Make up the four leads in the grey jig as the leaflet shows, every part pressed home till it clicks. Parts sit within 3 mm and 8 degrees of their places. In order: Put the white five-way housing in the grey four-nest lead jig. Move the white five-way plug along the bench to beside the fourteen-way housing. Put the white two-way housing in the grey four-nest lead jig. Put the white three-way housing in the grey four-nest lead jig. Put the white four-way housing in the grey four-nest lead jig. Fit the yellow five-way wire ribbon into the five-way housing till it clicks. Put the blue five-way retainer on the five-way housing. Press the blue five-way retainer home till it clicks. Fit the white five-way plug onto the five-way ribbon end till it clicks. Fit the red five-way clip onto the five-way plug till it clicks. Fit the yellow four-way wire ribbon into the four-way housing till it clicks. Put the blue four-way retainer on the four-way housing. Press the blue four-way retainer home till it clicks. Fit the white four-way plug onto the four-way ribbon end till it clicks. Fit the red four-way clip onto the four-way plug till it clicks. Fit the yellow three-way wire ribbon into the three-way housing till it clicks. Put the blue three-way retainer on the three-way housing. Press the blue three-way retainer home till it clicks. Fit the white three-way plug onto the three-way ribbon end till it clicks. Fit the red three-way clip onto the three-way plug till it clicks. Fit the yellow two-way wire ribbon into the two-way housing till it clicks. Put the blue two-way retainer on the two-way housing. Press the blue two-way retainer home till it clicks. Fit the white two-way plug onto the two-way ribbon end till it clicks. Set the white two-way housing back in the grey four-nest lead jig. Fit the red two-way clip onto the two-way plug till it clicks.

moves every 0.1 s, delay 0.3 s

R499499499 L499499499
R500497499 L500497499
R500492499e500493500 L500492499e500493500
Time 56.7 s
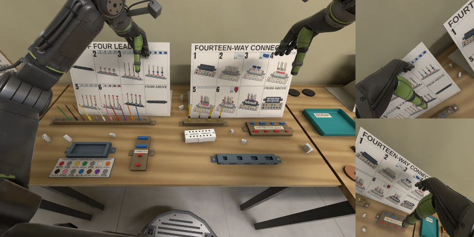C550 R583550350500600500509500600096t515488623i521606624m504606625r487607622l472604602e617550278 L469560370500600500490500400096t515512623i521394624m504394625r487393622l472396602e413551308 E506549

R499485499e500486500 L500485499e500486500
R499479499e499481501 L499479499e500481500
R499475498e498479502 L499475499e502479501
R500477498e499481502 L499477499e502481501
R500478499e499480501 L500478498e501481500
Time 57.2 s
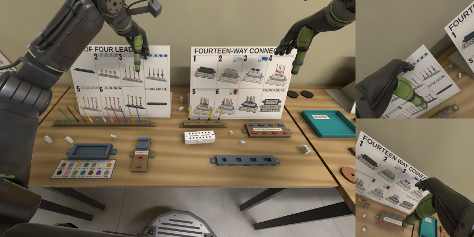C548 R580547356500600500509500600096t515488623i521606624m504606625r487607622l472604602e614546285 L465556376500600500491500400096t515512623i521394624m504394625r487393622l472396602e410548313 E506549

R499482500e500482500 L500483498e500483500
R499482499e500483500 L499482499e500483500
R499480499e500481501 L499480499e501481500
R500477498e499479501 L499477499e500479501
R500478498e499479501 L500478499e500479501
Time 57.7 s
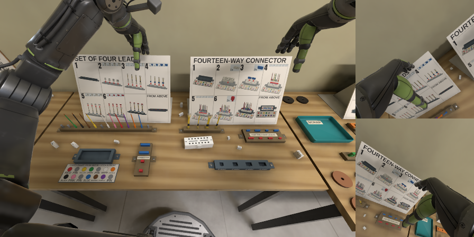C549 R580547354500600500510500599096t515488623i521606624m504606625r487607622l472604602e612548282 L466557376500600500489500401096t515512623i521394624m504394625r487393622l472396602e410549314 E506549

R499478499e499480501 L500478499e501480500
R499481499e499482501 L499481499e500483501
R499481499e500482501 L499482498e501483500
R499480499e500480500 L500480498e500480500
R500481499e500481500 L500481499e500480500
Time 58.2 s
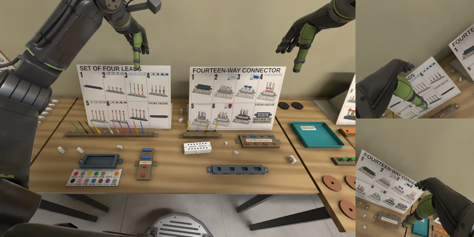C550 R582548351500600500511500599096t515488623i521606624m504606625r487607622l472604602e614549279 L468558373500600500489500401096t515512623i521394624m504394625r487393622l472396602e412551311 E506549

R500487498e501486499 L499487499e499485500
R499494498 L499494499
hold
hold
hold
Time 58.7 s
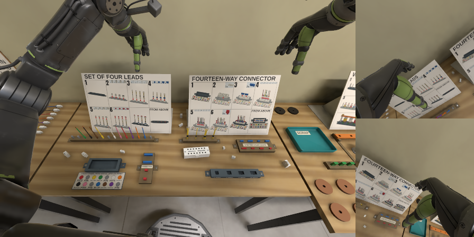C549 R583550353500600500510500600096t515488623i521606624m504606625r487607622l472604602e616549281 L469559374500600500490500401096t515512623i521394624m504394625r487393622l472396602e413551312 E506549

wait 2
R499499499
R496500500501500503500
R491502501501500506500
R487503501501501509500
R481504501501501513500e500506500
